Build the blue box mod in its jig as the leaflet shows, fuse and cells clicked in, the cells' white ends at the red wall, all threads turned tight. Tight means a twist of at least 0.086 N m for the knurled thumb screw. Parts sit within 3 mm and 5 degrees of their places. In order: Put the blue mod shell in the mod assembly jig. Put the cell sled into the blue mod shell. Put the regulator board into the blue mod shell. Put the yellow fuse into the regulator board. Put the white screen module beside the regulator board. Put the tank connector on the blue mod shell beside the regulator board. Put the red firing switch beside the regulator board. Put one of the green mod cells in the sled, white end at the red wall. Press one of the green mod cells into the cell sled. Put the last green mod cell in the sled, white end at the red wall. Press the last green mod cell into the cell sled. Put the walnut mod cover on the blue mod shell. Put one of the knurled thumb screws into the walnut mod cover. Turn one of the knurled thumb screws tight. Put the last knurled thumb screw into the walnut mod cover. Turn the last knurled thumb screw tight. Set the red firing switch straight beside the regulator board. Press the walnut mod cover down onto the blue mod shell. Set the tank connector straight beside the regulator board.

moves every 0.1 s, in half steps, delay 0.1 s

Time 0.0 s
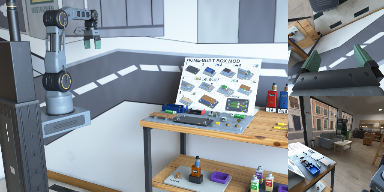C513 R418533725500600499429500570094e387489646

hold
B500500498
B500500492
B500500482
B500500473
R502500499 B500500464
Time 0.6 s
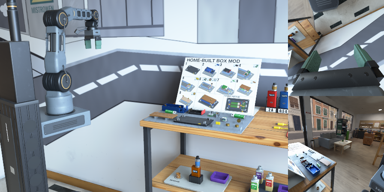C513 R420533724500600499430500572094e388489646

B500500457
B500500450
B500500444
R502500499 B500500438
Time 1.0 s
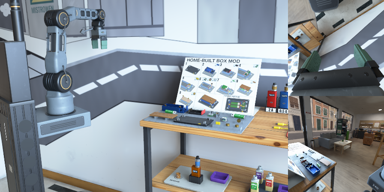C513 R432533717500600499440500580094e390489644

B500500433
B500500427
B500500423
B500500420
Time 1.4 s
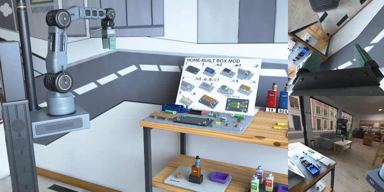C513 R448533704500600499457500590094e393489640

B500500418
B500500416
B500500416
B500500417
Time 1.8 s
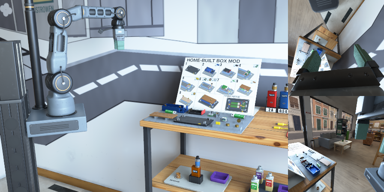C513 R465533683499600500480500598094e395489635

B500500418
B500500420
B500500424
B500500427
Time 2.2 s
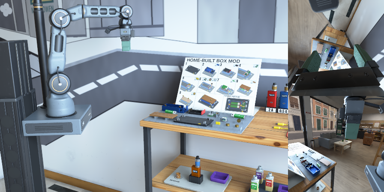C513 R475533660499600500504500600094e397489630

B500500432
B500500438
B500500445
B500500452
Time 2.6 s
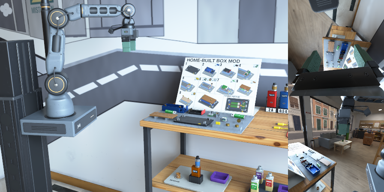C513 R480533638499600500524500597094e397489625

B500500460
B500500467
R501500502 B500500475
B500500484
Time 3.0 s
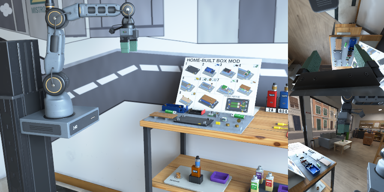C513 R480533625499600500536500593094e396489622

R499500503 B500500493
B502500496
B506500491
B511500483
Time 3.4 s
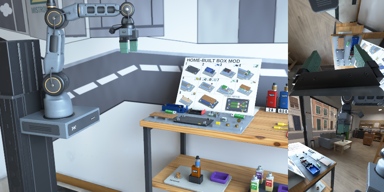C513 R480533622499600500539500592094e396489621

B516500473
R501500497 B521499466
B526499458
B530499452
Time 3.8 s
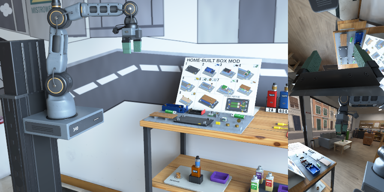C513 R486533611499600500546500589094e402489617

R502500499 B535498445
B538498439
R501500497 B541498435
B544497431
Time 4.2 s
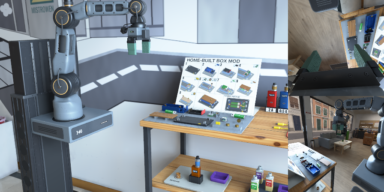C513 R495533587499600500559500580094e413489606

B548497424
B549496423
R499500498 B551496420
B552496417
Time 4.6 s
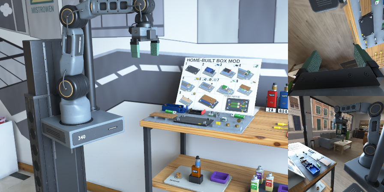C513 R500533552499600500576500566094e425489589

B553496417
B553496416
B553495417
B552496419
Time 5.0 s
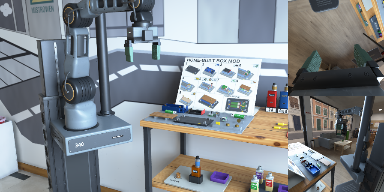C513 R497533511499600500590500545094e433489566

B551496422
B548496426
B546496427
B543496431
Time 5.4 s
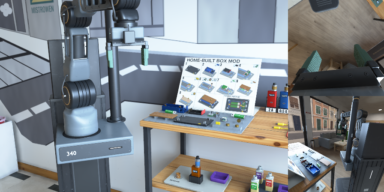C513 R485533474499600501598500522094e436489543

R500500500 B540497439
B537497445
B533498451
B529498455
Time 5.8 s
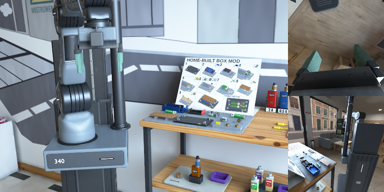C513 R468533447500600501600500502094e434489524

B524498463
B519498469
R501500502 B514498478
B510499486
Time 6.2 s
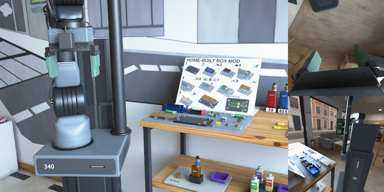C513 R456533432500600501600500490094e431489512

B505499493
B501499498
R501498502 B500499502
B502499507
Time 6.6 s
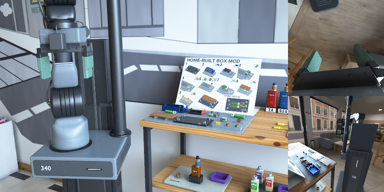C513 R453533429500600501599500488094e430489510

B503499513
B504499520
R501500502 B505499524
B507499529
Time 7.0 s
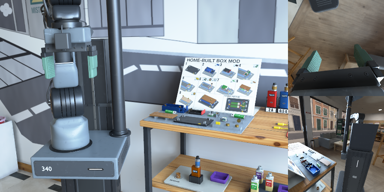C513 R457532429500600501600500491094e430489509

B508499534
B508499539
R501500502 B509499543
B511499547
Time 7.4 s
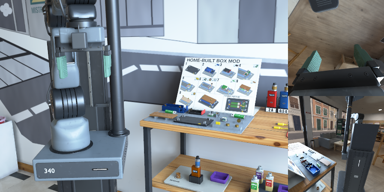C513 R466533429500600501600500500094e432489506

B512499553
B512500558
B513500563
B514500566
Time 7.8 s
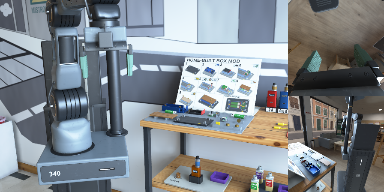C513 R480533430500600501599500514094e436489502

B515500570
B516500574
B517500578
R502500499 B517501581
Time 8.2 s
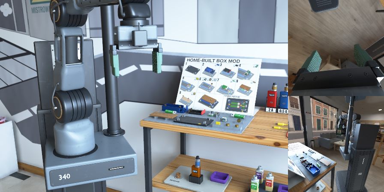C513 R497533435499600500595500531094e441489498

B518501585
R501500502 B518501587
B519501588
B520501590
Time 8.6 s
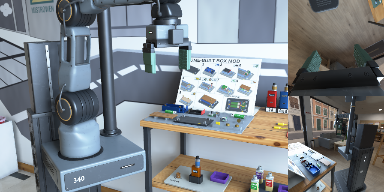C513 R517533445499600500586500551094e448489494

B520502593
B520502596
B521502597
B521502596
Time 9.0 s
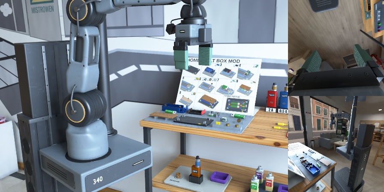C513 R536533461499600500571500571094e457489492

B521502598
B521502598
B521502597
B522503597
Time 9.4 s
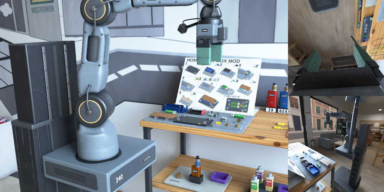C513 R551533483499600500550500587094e467489492

B522503596
B521503595
B520503592
B521503591
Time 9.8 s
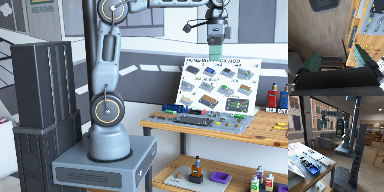C513 R560533509499600500524500597094e477489495

B521503590
B520503588
B519502585
B519502581
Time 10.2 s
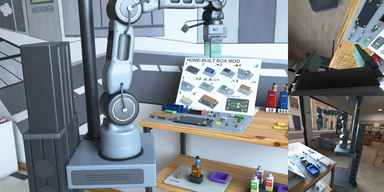C513 R562533535499600500498500600094e485489500

B519502581
B518502579
B518502576
B517502572
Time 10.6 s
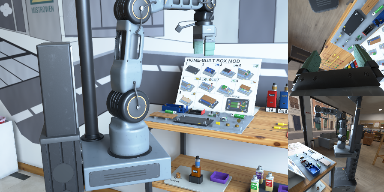C513 R557533559499600499474500597094e491489506

B516502568
B515502566
B514502562
B514502558
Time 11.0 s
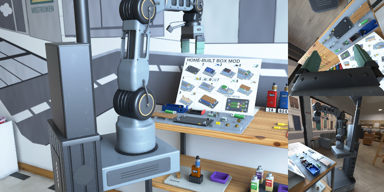C513 R549533578500600499454500589094e496489513

B513502556
R502500499 B512502551
B511502547
B510502543
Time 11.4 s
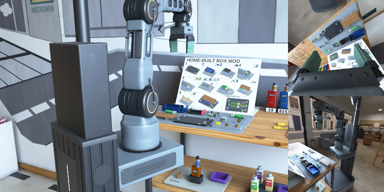C513 R539533593500600499440500580094e498489519

B509502540
B508501536
B507501532
B507501528
